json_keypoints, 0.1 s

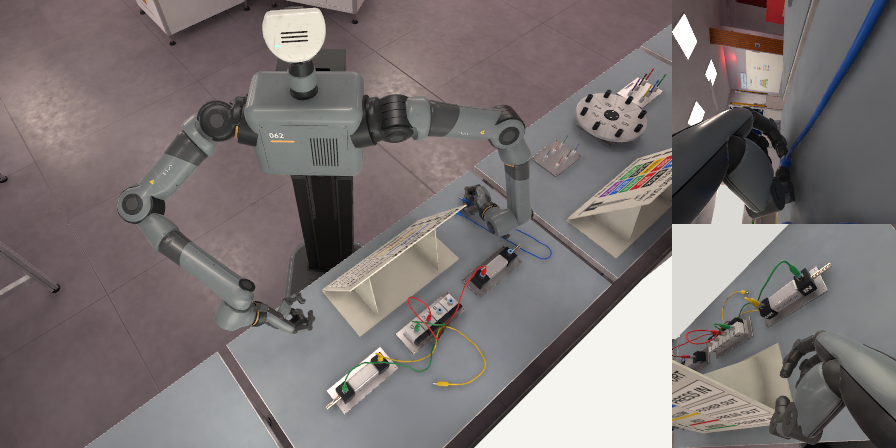R 424 2 146, -73 63 -27, 60 40 -69, 12, tips 17 27 108, 26 66 109, 6 44 75, -13 40 66. L -50 503 6, -39 -61 -69, 92 -32 -24, 1, tips 17 -34 107, 25 -58 108, 6 -44 73, -13 -40 65. Base. Camera 893 156 1314, -53 -6 -84, -6 100 -4
{"right": {"points": [511.2, -73.3, 178.7, 414.3, -4.1, 157.2, 433.5, 8.7, 135.2], "thumb": [16.9, 26.9, 107.6], "index": [25.7, 66.4, 109.4], "middle": [5.6, 44.1, 74.9], "ring": [-13.1, 40.3, 66.2]}, "left": {"points": [-2.9, 576.3, 88.0, -40.4, 499.5, 3.2, -59.3, 506.1, 8.1], "thumb": [17.4, -33.9, 106.7], "index": [25.0, -58.4, 108.4], "middle": [5.6, -43.7, 72.8], "ring": [-13.2, -40.4, 64.7]}, "base": [0.0, 0.0, 0.000]}

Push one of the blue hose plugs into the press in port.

{"right": {"points": [511.7, -72.6, 178.5, 414.6, -3.7, 157.2, 433.8, 9.2, 135.1], "thumb": [16.8, 26.9, 107.6], "index": [25.4, 66.4, 109.4], "middle": [5.6, 44.1, 75.0], "ring": [-13.3, 40.6, 66.0]}, "left": {"points": [-1.3, 576.0, 88.9, -38.2, 498.8, 4.1, -57.1, 505.4, 8.8], "thumb": [17.8, -35.5, 105.9], "index": [24.9, -54.2, 106.8], "middle": [5.6, -43.7, 69.8], "ring": [-13.2, -40.4, 61.7]}}
